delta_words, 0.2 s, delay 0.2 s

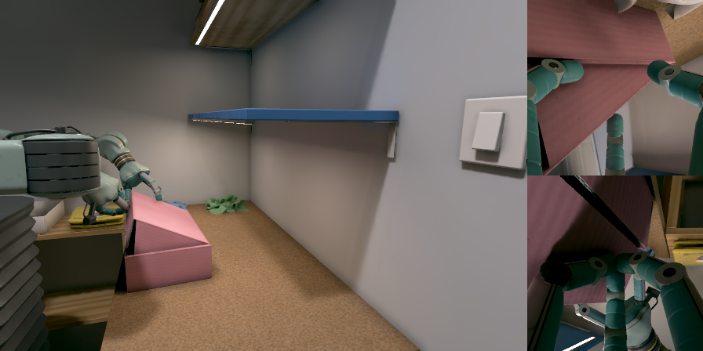R -392 253 892, 19 67 71, -87 -21 44, 0, tips 0 -6 144, 6 4 146, -6 4 146. L -344 265 1009, 62 74 -27, 27 12 95, 65, tips 0 41 147, 35 -20 147, -35 -20 147. Base. Camera 385, 0 17 99, 100 -1 0

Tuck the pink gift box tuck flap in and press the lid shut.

R right 2 down 2 away 2 tipright 8t500511492i482489485m518489485 L down 4 tipaway 0 open 9t500499500i513496501m500499500 B500500500
